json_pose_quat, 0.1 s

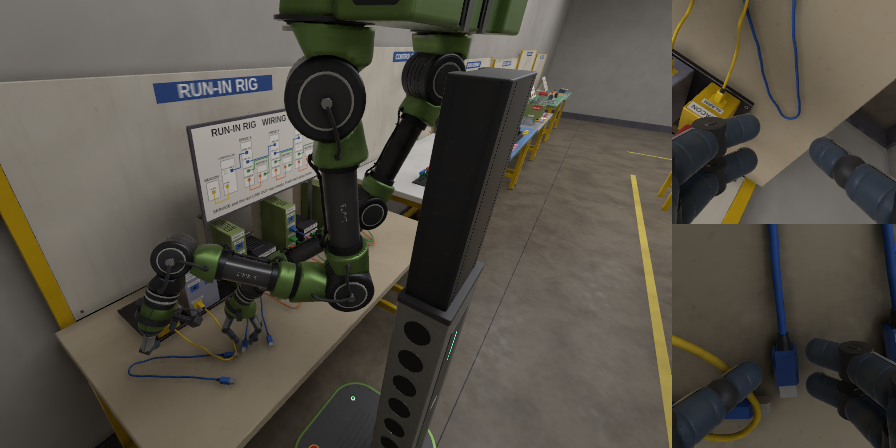R 353 236 29, -8 8 -99, -71 -70 0, 26, tips 0 -22 145, 12 21 146, -12 20 146. L 345 451 242, 41 -8 -91, -41 87 -27, 30, tips 0 24 145, 12 -23 146, -12 -23 147. Base. Camera -254 650 843, 50 -71 -50, -80 -59 5
{"right": {"position": [0.353, 0.236, 0.029], "rotation": [0.021, -0.922, 0.384, 0.054], "gripper": 0.026, "thumb": [0.000, -0.022, 0.145], "index": [0.012, 0.021, 0.146], "middle": [-0.012, 0.020, 0.146]}, "left": {"position": [0.345, 0.451, 0.242], "rotation": [0.194, -0.236, 0.948, -0.093], "gripper": 0.030, "thumb": [0.000, 0.024, 0.145], "index": [0.012, -0.023, 0.146], "middle": [-0.012, -0.023, 0.147]}, "base": [0.000, 0.000, 0.000]}

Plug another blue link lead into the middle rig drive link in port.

{"right": {"position": [0.354, 0.235, 0.017], "rotation": [0.021, -0.922, 0.384, 0.053], "gripper": 0.018, "thumb": [0.000, -0.019, 0.145], "index": [0.012, 0.018, 0.146], "middle": [-0.012, 0.016, 0.146]}, "left": {"rotation": [0.195, -0.236, 0.948, -0.093], "gripper": 0.029, "thumb": [0.000, 0.023, 0.145]}}
